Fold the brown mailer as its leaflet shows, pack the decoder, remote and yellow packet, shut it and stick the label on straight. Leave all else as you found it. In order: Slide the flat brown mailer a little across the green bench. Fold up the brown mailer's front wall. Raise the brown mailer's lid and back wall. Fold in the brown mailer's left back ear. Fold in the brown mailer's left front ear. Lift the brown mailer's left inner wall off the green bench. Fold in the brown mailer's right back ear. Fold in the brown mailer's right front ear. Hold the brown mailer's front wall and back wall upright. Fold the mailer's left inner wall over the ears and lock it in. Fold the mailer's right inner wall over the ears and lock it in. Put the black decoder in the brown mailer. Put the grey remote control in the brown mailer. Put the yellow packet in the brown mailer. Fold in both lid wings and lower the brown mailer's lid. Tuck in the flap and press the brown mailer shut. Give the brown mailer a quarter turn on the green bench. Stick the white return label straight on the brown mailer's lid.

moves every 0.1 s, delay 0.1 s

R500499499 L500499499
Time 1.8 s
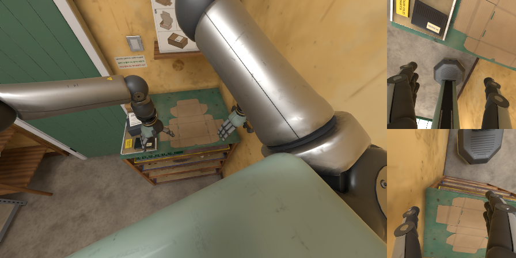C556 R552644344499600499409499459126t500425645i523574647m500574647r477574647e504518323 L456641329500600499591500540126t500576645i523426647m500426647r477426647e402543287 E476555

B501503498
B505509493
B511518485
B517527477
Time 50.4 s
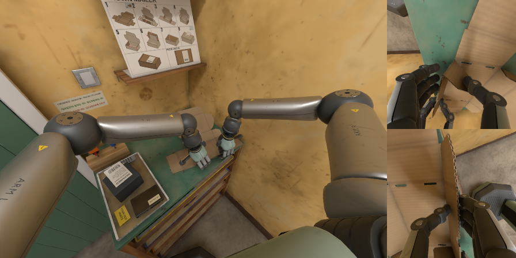C542 R540650366496600508543509410000t500491644i523507646m500507646r477507646e598548322 L512646351520596521441495581047t500533645i523469646m500469646r477469647e434552303 E484541

L521504493496500498500
L509498497
L497490502
L488481507501500500500
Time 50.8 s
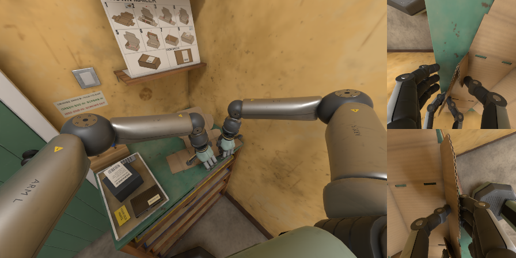C542 R540650366496600508543509410000t500491644i523507646m500507646r477507646e598548322 L515645350521596518441498581047t500533645i523469646m500469646r477469647e438553303 E484541

L485477508
L482480505500496498500t500499500
L479486500498491496500
L475491496496487494500
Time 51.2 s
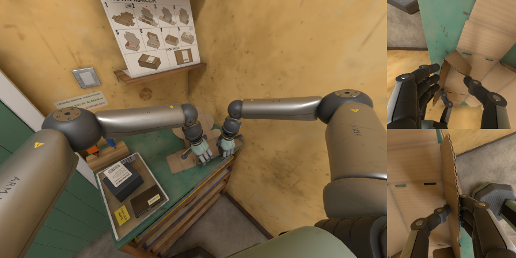C542 R540650366496600508543509410000t500491644i523507646m500507646r477507646e598548322 L506637353523595519434501575047t500533645i523469646m500469646r477469647e430549302 E484541

L474494494494485492500
L474495493494484491500
L475495492494484492500
L475495492494484492500
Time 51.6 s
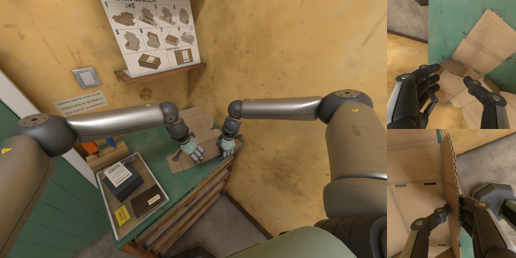C542 R540650366496600508543509410000t500491644i523507646m500507646r477507646e599548322 L496635350531594517419516557046t500533645i523469646m500469646r477469647e414553299 E484541

L475495493494484492500
L473495493494484492500e469506486
L474496492494485492500
L474495492495485492500
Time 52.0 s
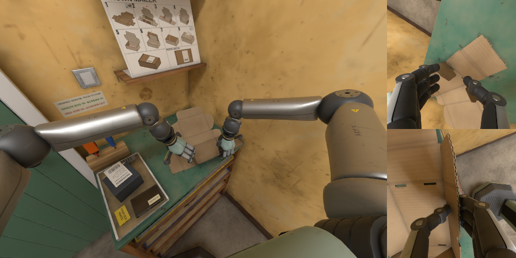C542 R540650366496600508543509410000t500491644i523507646m500507646r477507646e599548322 L486633348537591517412529537046t500533645i523469646m500469646r477469647e400556293 E484541

L475496492495484492500
L476498494494484492500
L479500496494484492500
L481504497494484492500
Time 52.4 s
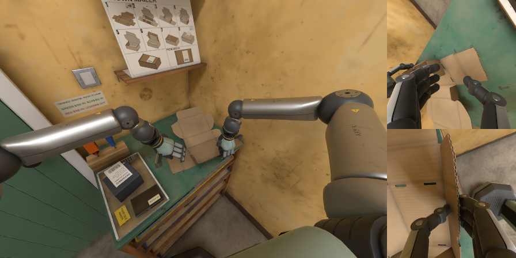C542 R541650366496600508543509410000t500491644i523507646m500507646r477507646e599548322 L475632346544588519410543508046t500533645i523469646m500469646r477469647e388561286 E484541

L484507498494485492500
L486511500495485492500
L488513502495484492500
L489515503494484492500
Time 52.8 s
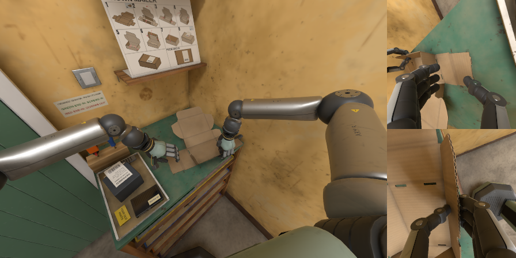C542 R541650366496600508543509410000t500491644i523507646m500507646r477507646e599548322 L470637346549585522416552486046t500533645i523469646m500469646r477469647e381568279 E484541

L491514503495485492500
L495509501497491495500
L498503499
hold
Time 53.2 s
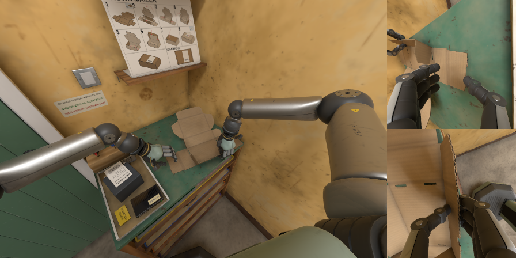C542 R541650366496600508543509410000t500491644i523507646m500507646r477507646e599548322 L468641347551582525423557472046t500533645i523469646m500469646r477469647e379572276 E484541

hold
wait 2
R500491499 L500509499e502500502
R500481498 L500518499e503507501
R500476499 L500521499e503511500
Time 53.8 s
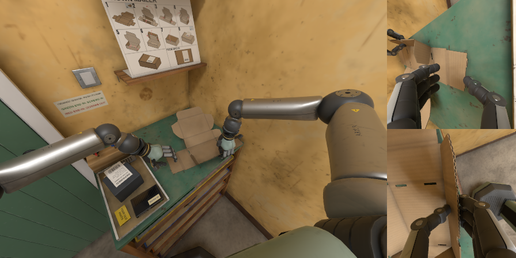C542 R541646366496600508543509410000t500491644i523507646m500507646r477506646e599547321 L468645347551582525423557472046t500533645i523469646m500469646r477469647e379573276 E484541

R500477498 L501520498
R499485498 L507512502
L514503505
L517499507
